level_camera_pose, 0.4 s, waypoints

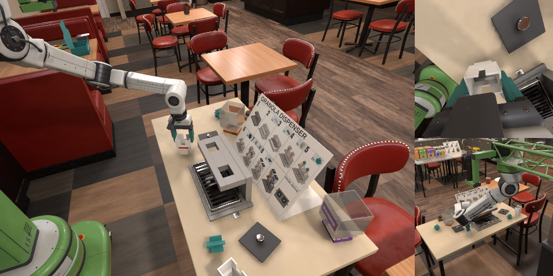R -172 704 865, 0 100 0, 99 0 -14, 69. Base. Camera 1549, -6 63 77, 100 9 0
R457676466500600500599500486069 B500500500

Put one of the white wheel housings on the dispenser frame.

R469640454500600500587500452059
